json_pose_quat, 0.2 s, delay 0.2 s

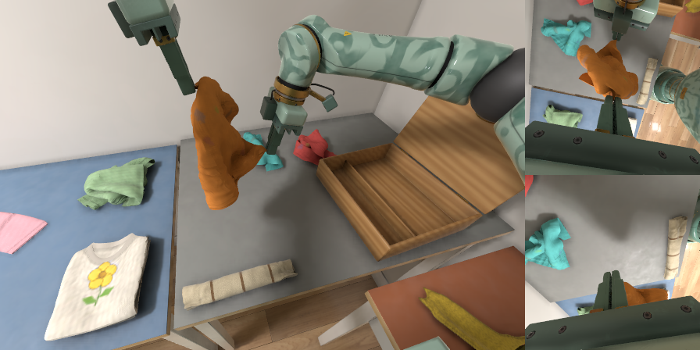R 541 -136 199, 1 25 -97, -100 2 0, 1. L 530 13 365, -1 -17 -99, -100 1 1, 3. Base. Head -14 46. Camera 175 -21 503, 68 -17 -72, -25 -97 0
{"right": {"position": [0.541, -0.136, 0.199], "rotation": [0.091, -0.696, 0.707, 0.089], "gripper": 0.001}, "left": {"position": [0.530, 0.013, 0.365], "rotation": [0.064, 0.703, -0.706, 0.056], "gripper": 0.003}, "base": [0.000, 0.000, 0.000], "head": [-0.251, 0.798]}

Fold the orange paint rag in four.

{"right": {"rotation": [0.094, -0.696, 0.706, 0.091]}, "left": {"position": [0.530, 0.014, 0.365]}, "head": [-0.248, 0.799]}
